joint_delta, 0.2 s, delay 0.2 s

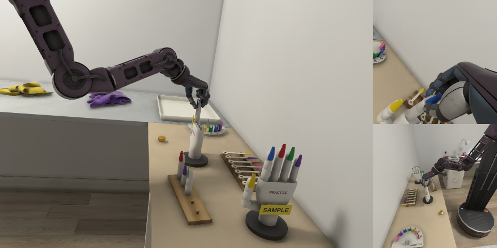R joints -7 24 55 96 8 -59 12, 291 -629 194, 12 -25 -96, 47 -84 28, 9, tips 12 27 104, 20 48 104, 5 50 105, -8 36 47, -18 35 42. Torso joints 813. Base. Camera -592 -642 424, 94 5 -33, 9 -99 12

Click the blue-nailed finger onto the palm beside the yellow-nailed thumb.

R501497498487498515499491t500509497i499497499m500495498r500499501l500500500 B500500500
